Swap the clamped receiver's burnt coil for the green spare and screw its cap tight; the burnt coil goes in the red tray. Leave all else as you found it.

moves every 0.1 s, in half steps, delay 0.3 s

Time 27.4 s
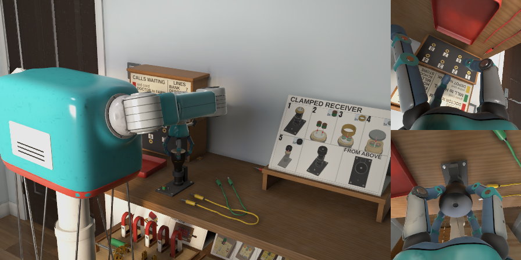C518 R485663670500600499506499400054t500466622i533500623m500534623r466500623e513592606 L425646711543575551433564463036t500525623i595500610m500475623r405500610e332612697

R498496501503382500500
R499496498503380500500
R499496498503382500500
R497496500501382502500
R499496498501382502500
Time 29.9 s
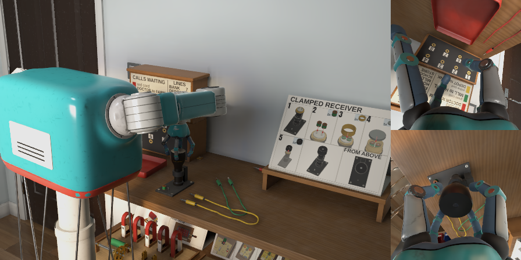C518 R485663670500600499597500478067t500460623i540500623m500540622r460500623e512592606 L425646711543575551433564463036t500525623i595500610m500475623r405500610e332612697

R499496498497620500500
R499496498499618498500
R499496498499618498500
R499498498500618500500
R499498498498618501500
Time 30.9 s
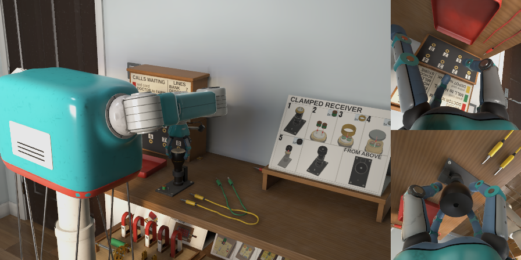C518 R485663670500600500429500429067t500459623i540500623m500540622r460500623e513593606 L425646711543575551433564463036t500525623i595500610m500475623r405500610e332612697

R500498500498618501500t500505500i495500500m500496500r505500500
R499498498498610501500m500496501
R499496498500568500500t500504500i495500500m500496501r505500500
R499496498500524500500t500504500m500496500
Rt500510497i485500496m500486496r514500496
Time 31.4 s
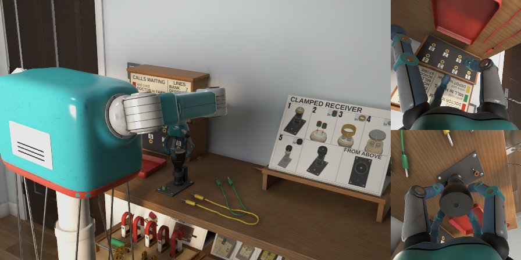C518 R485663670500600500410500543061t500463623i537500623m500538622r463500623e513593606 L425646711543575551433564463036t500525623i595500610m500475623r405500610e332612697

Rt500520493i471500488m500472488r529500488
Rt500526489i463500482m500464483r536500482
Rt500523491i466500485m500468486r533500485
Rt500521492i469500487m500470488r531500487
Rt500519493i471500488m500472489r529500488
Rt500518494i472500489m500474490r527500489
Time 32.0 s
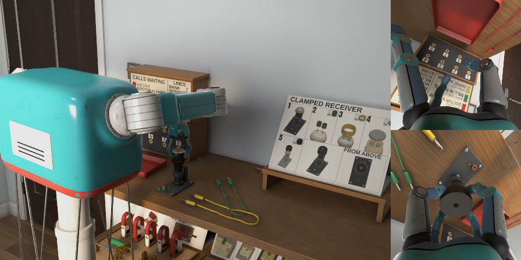C518 R485663670500600500420500560053t500467622i534500622m500533622r467500622e513593606 L425646711543575551433564463036t500525623i595500610m500475623r405500610e332612697

Ri473500490r526500490
Rt500517494i474500490m500475491
hold
R499494498m500476491r525500490
hold
R499494498500476500500
R499494498502430499500
R498494501502396499500
R500494500503386500500
R499494498503386500500
R497494500503388500500
R498494501502386499500
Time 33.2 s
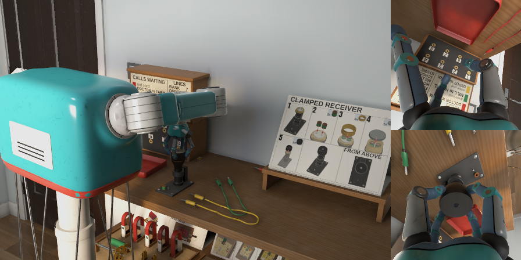C518 R485663670500600499402500519054t500467622i534500623m500534622r467500622e512593606 L425646711543575551433564463036t500525623i595500610m500475623r405500610e332612697

R499494498503386500500
R499494498503386500500
R498494501503386500500
R497494500503386500500
R499492498503386500500
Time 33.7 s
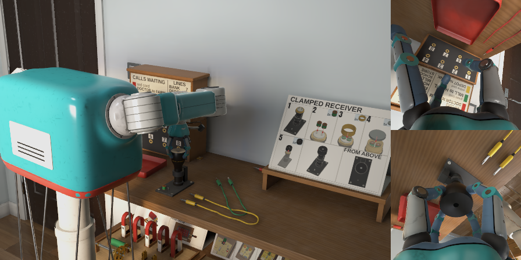C518 R485663670500600499437499422054t500467622i534500623m500534622r467500622e512592606 L425646711543575551433564463036t500525623i595500610m500475623r405500610e332612697

R498494501503386500500
R498494501501386502500
R499492498501386502500
R497492500503386500500
R497494500503386500500
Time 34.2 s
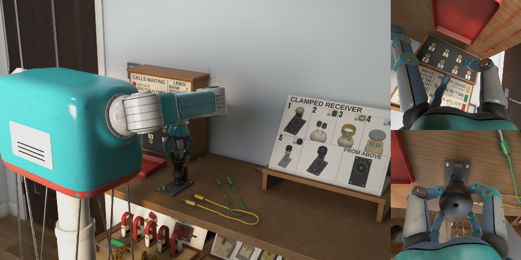C518 R485663670501600499539499408054t500467622i534500623m500534622r467500622e512592606 L425646711543575551433564463036t500525623i595500610m500475623r405500610e332612697

R499492498501386502500
R499492498501386502500
R497492500501386502500
R499492498501386502500
R499494498501386502500
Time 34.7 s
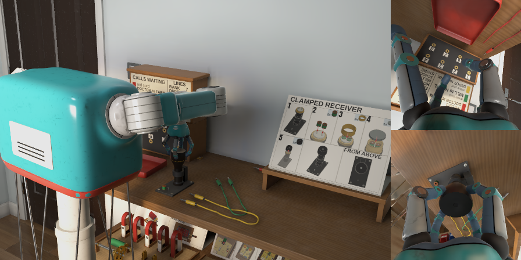C518 R485663670501600500598499481054t500467622i534500623m500534622r467500622e513592606 L425646711543575551433564463036t500525623i595500610m500475623r405500610e332612697

R499498498500386500500
R499498498502386499500
R499498498503386500500
R500498497501386502500
R500496497500412500500
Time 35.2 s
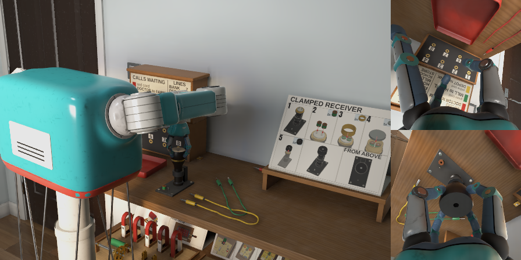C518 R485662670500600500555500584054t500467622i534500623m500534622r467500622e513592606 L425646711543575551433564463036t500525623i595500610m500475623r405500610e332612697

R499496498502458499500
hold
hold
hold
hold
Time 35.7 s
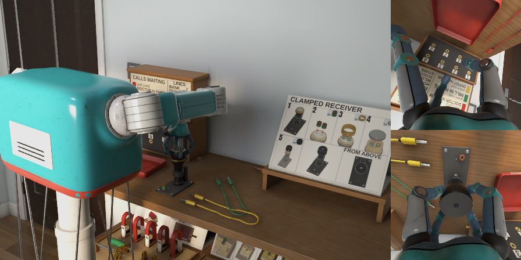C518 R485662670500600500476500597054t500467622i534500623m500534622r467500622e513592606 L425646711543575551433564463036t500525623i595500610m500475623r405500610e332612697

R500498500
R502500499
hold
hold
R499496498
hold
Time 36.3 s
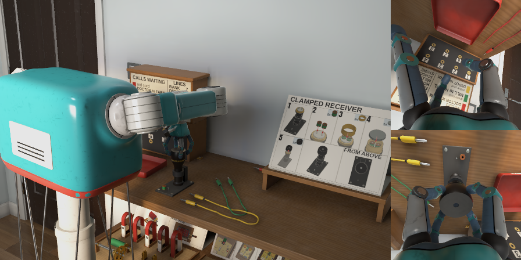C518 R485662670500600500475500597054t500467622i534500623m500534622r467500622e513592606 L425646711543575551433564463036t500525623i595500610m500475623r405500610e332612697

R499494498
R499490498
R499486498
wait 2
R499494498
R499476498
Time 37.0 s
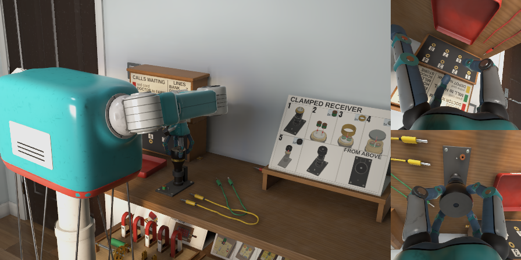C518 R485661670500600500475500597054t500467622i534500623m500534622r467500622e513591605 L425646711543575551433564463036t500525623i595500610m500475623r405500610e332612697

R500458497
R514458489499510498500
R530468483499522498500
R542480476498528501500
R547490473498532501500
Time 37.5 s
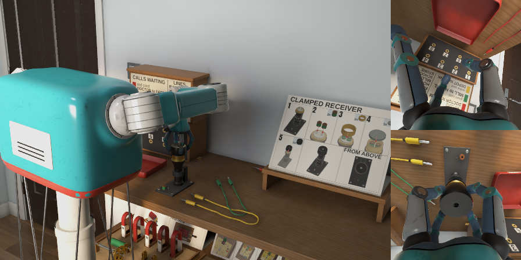C518 R485656670500600500475500597054t500467622i534500623m500534622r467500622e514589605 L425646711543575551433564463036t500525623i595500610m500475623r405500610e332612697

R549496471500534500500
R549500471500534500500
R549518471500526500500
R549540471500516500500
R547560473500508500500
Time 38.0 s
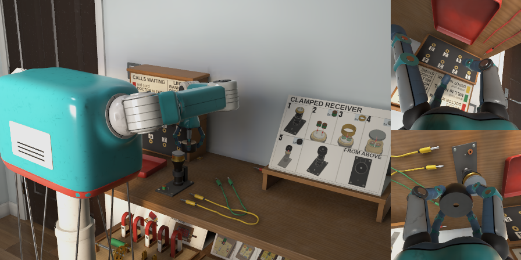C518 R496652664500600499501501600054t500467622i534500623m500534622r467500622e522585598 L425646711543575551433564463036t500525623i595500610m500475623r405500610e332612697

R545574474m500476492
R541580475
R535584477
R522588486
R506588495
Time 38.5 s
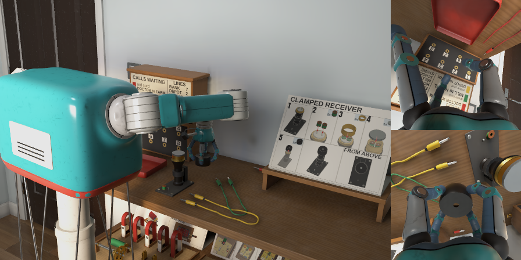C518 R510665657500600499516501599054t500467622i534500623m500534622r467500622e529592590 L425646711543575551433564463036t500525623i595500610m500475623r405500610e332612697

R499566498
R499538498
R499514498
hold
hold
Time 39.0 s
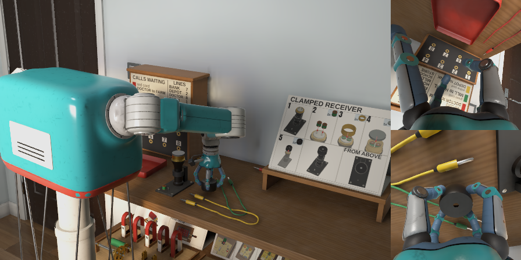C518 R515688654500600499515501599054t500467622i534500623m500534622r467500622e526605589 L425646711543575551433564463036t500525623i595500610m500475623r405500610e332612697

hold
R500500500502502499500
R500504500
R499508498
R499508498
R499506498
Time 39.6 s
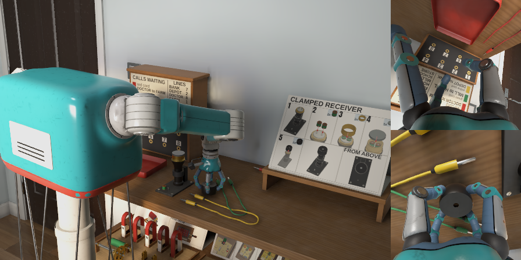C518 R515691654500600500516500599054t500467622i534500623m500534622r467500622e526607589 L425646711543575551433564463036t500525623i595500610m500475623r405500610e332612697

R499496498
hold
hold
R499498498
hold
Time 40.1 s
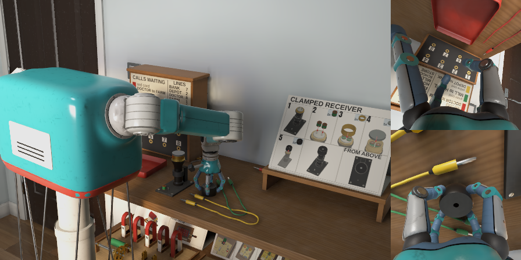C518 R515692654500600500516500599054t500467622i534500623m500534622r467500622e525608589 L425646710543574551433564463036t500525623i595500610m500475623r405500610e332612697

hold
Rt500514496i479500493m500481495r520500494
Rt500505499i491500498m500492499r508500498
Rt500499500i501500500m500501500r499500500
Rt500498500i502500500m500502500r498500500
Rt500497500i503500500m500503500r497500500
Rt500496500i503500500m500504500r497500500
Rt500494500i506500500m500506500r494500500
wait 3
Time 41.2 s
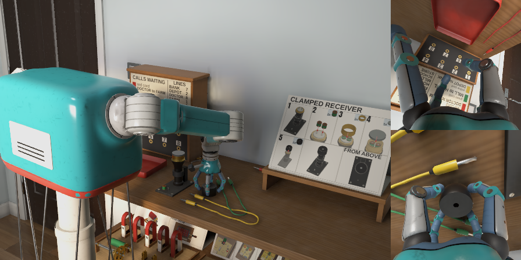C518 R515692654500600500516500599061t500463623i537500623m500537623r463500623e525608589 L425646711543575551433564463036t500525623i595500610m500475623r405500610e332612697

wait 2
R499494498t500499501r499500501
R499474498
R499448498
R498424501
R494410502t500502500i499500501m500499501r502500500
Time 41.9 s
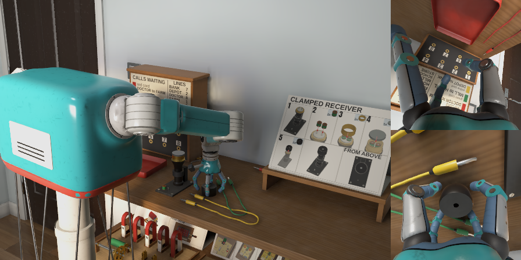C518 R515692654500600500516500599071t500458623i542500623m500542623r458500623e525607589 L425646711543575551433564463036t500525623i595500610m500475623r405500610e332612697

R483406508t500505499i494500500m500494500r507500499
R471408514t500502500i499500500m500499500r502500500
R460414520
R457420522t500500501i501500500m500501500r499500500
R452442523500492500500t500501500
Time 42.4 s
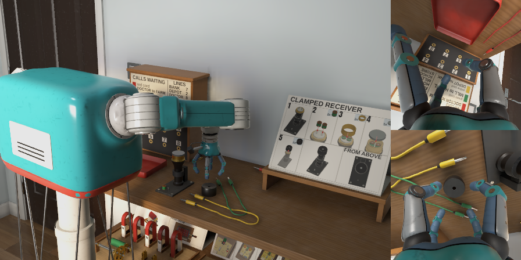C518 R514672655500600500516500599068t500459623i541500623m500541623r459500623e530596588 L425646711543575551433564463036t500525623i595500610m500475623r405500610e332612697

R447464527500480500500
R446486528500472500500
R444502529500468500500
R444508529500466500500
R447508529500468500500
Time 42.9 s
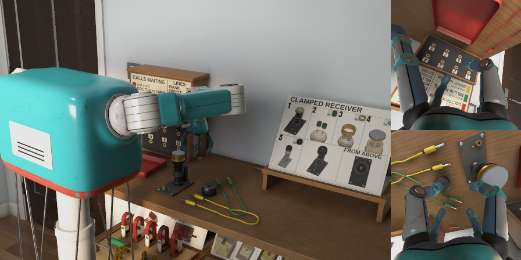C518 R501655661500600500509500600066t500461623i540500623m500540623r460500623e525587594 L425646711543575551433564463036t500525623i595500610m500475623r405500610e332612697

R457506522500474500500
R469504515500480500500
R483500508
R491498502502496499500
hold
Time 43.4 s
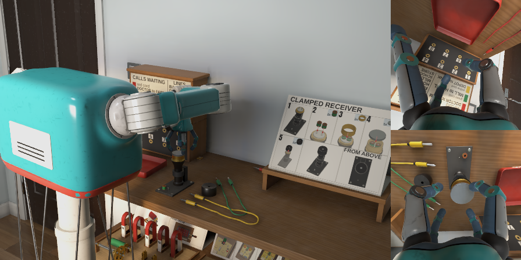C518 R487657669500600499480501598066t500461623i540500623m500540623r460500623e515589604 L425646711543575551433564463036t500525623i595500610m500475623r405500610e332612697

hold
hold
R499506498t500502500i497500500m500497500r503500500
R499516498t500506499i491500499m500491499r509500499
R499524498500500503500t500503500i497500500m500497500r503500500
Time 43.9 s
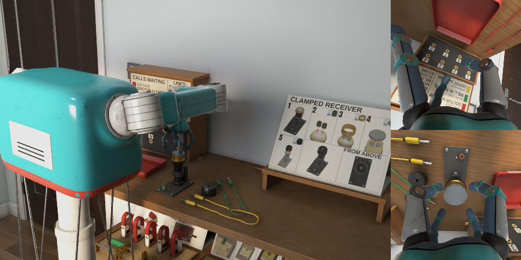C518 R485657671501600500475500597066t500461623i540500623m500540623r460500623e513590606 L425646711543575551433564463036t500525623i595500610m500475623r405500610e332612697

R500526497t500499500i501500500m500501500r499500500
R500522497
R499514498
R499506498i501500500
R499500498
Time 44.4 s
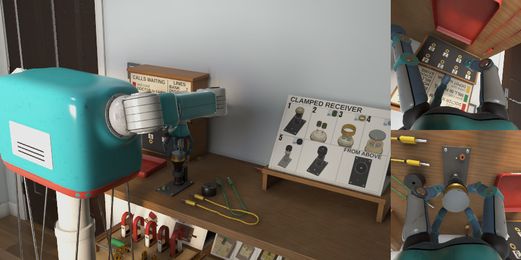C518 R485663670499600500475500597060t500463623i537500623m500537623r464500623e513593606 L425646711543575551433564463036t500525623i595500610m500475623r405500610e332612697

hold
Rt500505500i495500500m500495500r505500500
hold
Rt500505500
Rt500505500i495500500m500496500r505500500
Rt500505500i496500500m500496500r505500500
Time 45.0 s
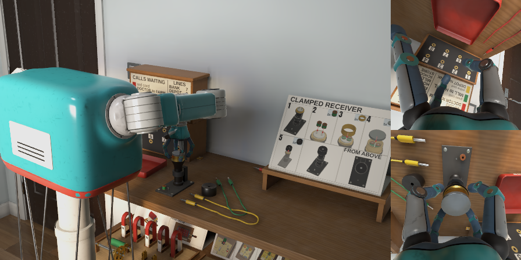C518 R485665670499600500475500597061t500463623i538500623m500538623r463500623e513594606 L425646711543575551433564463036t500525623i595500610m500475623r405500610e332612697

Rt500505500i496500500m500496500
Rt500505500i496500500m500496500r504500500
Rt500499500i495500500m500496500r504500500
Rt500501499i499500500m500500501r501500500
Rt500506498i494500498m500494498r506500498
Rt500512497i488500496m500488496r512500496
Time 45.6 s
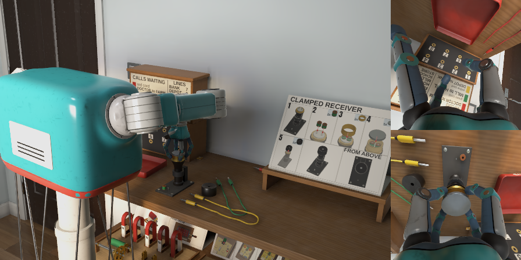C518 R485665670499600500475500597046t500471624i530500623m500530623r471500623e513594606 L425646711543575551433564463036t500525623i595500610m500475623r405500610e332612697

Rt500514496i483500494m500483494r517500494
Rm500484494
hold
hold
R500490500t500512495
R499480498502500499500
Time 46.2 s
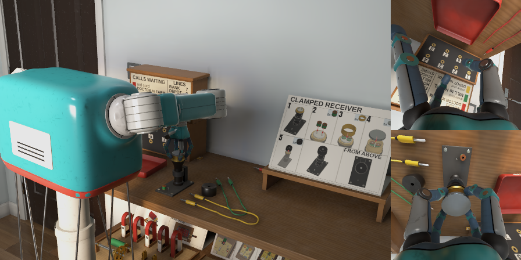C518 R485665670499600500475500597042t500472623i529500623m500528623r473500623e513594606 L425646711543575551433564463036t500525623i595500610m500475623r405500610e332612697

R499468498
R504460495
R525462479500506500500
R546472458500512500500 L502498496498500501500
R561484445500516500500 L522498483494500505500
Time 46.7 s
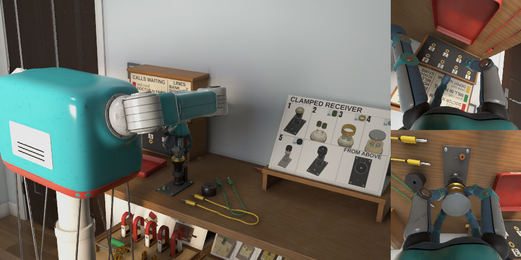C518 R485661670500600500475500597042t500472623i529500623m500528623r473500623e513592605 L425646711543575551433564463036t500525623i595500610m500475623r405500610e332612697

R570490440500516500500 L546500468487500512500
R572494439500518500500 L568504454480500517500
R570494440498518501500 L584506445475500521500
R570494440497516500500 L586504441473500525500
R569492439499516498500 L586504441473500525500e629504486
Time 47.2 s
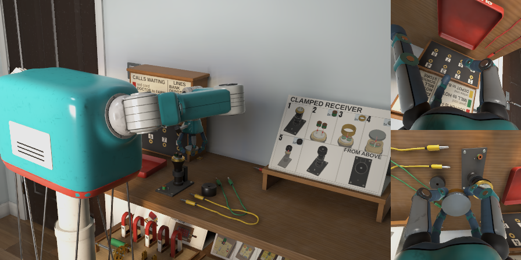C518 R500655658500600501487499599042t500472623i529500623m500528623r473500623e526587594 L432647706538581545429557458036t500525623i595500610m500475623r405500610e340613699

R569492439500518500500 L586506441474500522500e625504474
R569492439500518500500 L587506440474502522500e619496466
R570492440500518500500 L587506440474502522500e618488457
R567492443500516500500 L587508443474500522500e612486447
R549494456500512500500 L583512444477500519500
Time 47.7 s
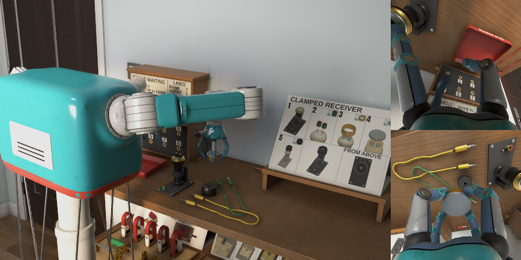C518 R520654642500600500504500600042t500472623i529500623m500528623r473500623e538585575 L456650690518596522420528447036t500525623i595500610m500475623r405500610e375614697

R531494472499508498500 L579516446480500517500
R515496486499504498500 L559520459
R505496494500502500500 L536520471497498502500
L516512485
L506504495
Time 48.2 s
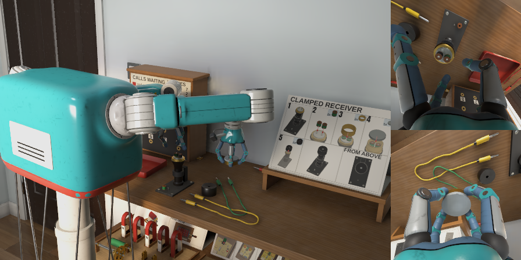C518 R534653630500600500516500599042t500472623i529500623m500528623r473500623e543583560 L479654674500600500417500445036t500525623i595500610m500475623r405500610e406609682

L502498499
hold
hold
hold
L499498498t500499500i501500499m500502499r499500499
L504502495t500492497i500500499m500512495r500500499
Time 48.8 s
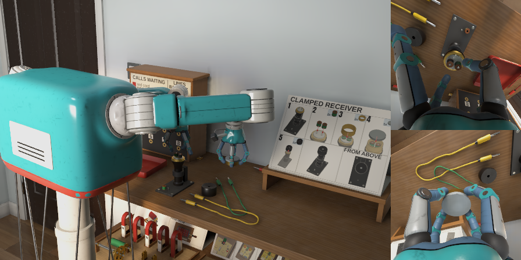C518 R534653630500600500516500599042t500473623i529500623m500528623r473500623e543582560 L483657671500600500417500444036t500525623i595500610m500475623r405500610e412608677

L507502492t500497500i501500499m500504500r499500499
L507500492t500494498i501500499m500509497r499500499
L507502492t500486494i499500500m500519490r501500500
L506502495t500499500i503500498m500502500r497500498
L506502495t500505503m500492504
L504504495502500499500i506500495r494500495
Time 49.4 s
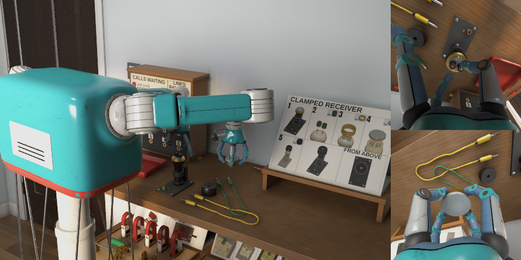C518 R534653630500600500516500599042t500473623i529500623m500528623r473500623e543582560 L484658671500600500417500444025t500520622i594500611m500482622r406500611e413608675

L501506494i503500497r497500497
L498508497i502500498r498500498
L499508498
L499508498
L499508498
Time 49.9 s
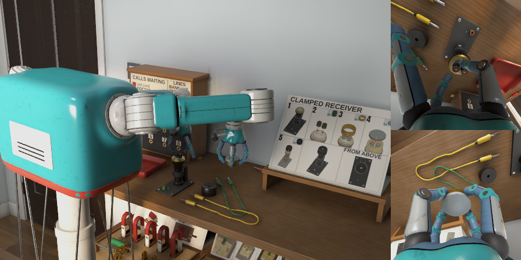C518 R534653630500600500516500599042t500473623i529500623m500528623r473500623e543582560 L486660670500600500417500444027t500521623i595500609m500480623r405500609e414609674

L499508498
L499508498
L497508500
L497508500
L499508498
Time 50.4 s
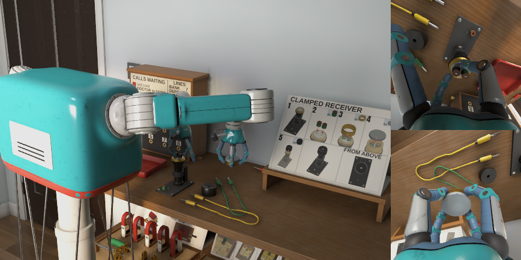C518 R534653630500600500516500599042t500473623i529500623m500528623r473500623e543582560 L486662669500600500417500444028t500521623i596500609m500480623r404500609e414610673

L499496498
Rt500511496i484499494m501484494r515499494
L500498500
hold
hold
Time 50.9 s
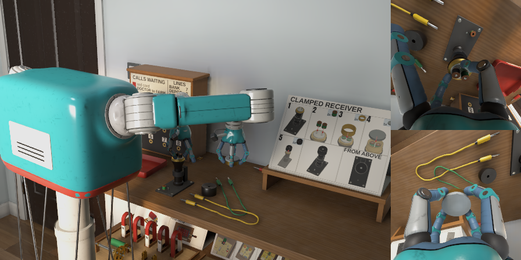C518 R534653630500600500516500599042t500473623i529500623m500528623r473500623e543582560 L486664669500600500417500444028t500521623i596500609m500479623r404500609e414610673

hold
L501496504t500495500m500505500
L502494506499502498500
Lt500498500m500505500
L501498504500500500500t500499499m500505500
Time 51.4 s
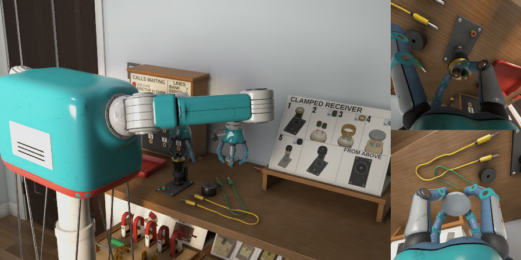C518 R534653630500600500516500599042t500472623i529500623m500528623r473500623e543582560 L486664669500600500417500444028t500521623i596500609m500479623r404500609e414610673

Lm500505500
Ri484499494m501484494r515499494 Lm500505500
Ri484499494m501484494r515499494 L498498501t500493498m500504498
Ri484499494m501484494r515499494 Lt500489496i497500503m500510494r503500503
Ri484499494m501484494r515499494 Lt500484493i495500504m500516490r505500504
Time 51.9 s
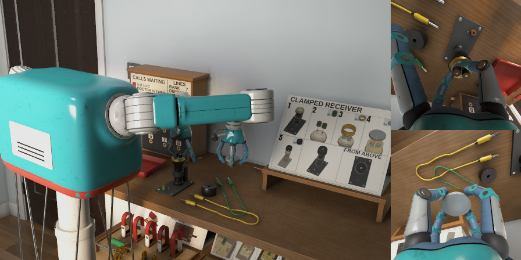C518 R534653630500600500516500599042t500472623i529500623m500528623r473500623e543582560 L486663670500600499417500444024t500523624i596500609m500485624r404500609e414610673

Ri484499494m501484494r515499494 Li495500504m500517490r505500504
Ri484499494m501484494r515499494 Li495500504r505500504
Ri484499494m501484494r515499494 L498496501i495500504r505500504
Ri484499494m501484494r515499494 L498494501i495500504r505500504
Ri484499494m501484494r515499494 Li494500504r506500504
Ri484499494m501484494r515499494 Li495500504r505500504
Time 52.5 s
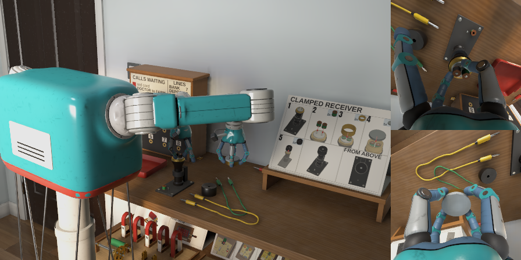C518 R534653630500600500516500599042t500472623i529500623m500528623r473500623e543582560 L486663670500600499417500444024t500522624i591500613m500485624r409500613e414610673

Ri484499494m501484494r515499494
Ri484498494m501484494r515498494 Li496500502r504500502
Ri484498494m501484494r515498494 Li498500501r502500501
Ri484498494m501484494r515498494
Ri484498494m501484494r515498494 Li498500501r502500501
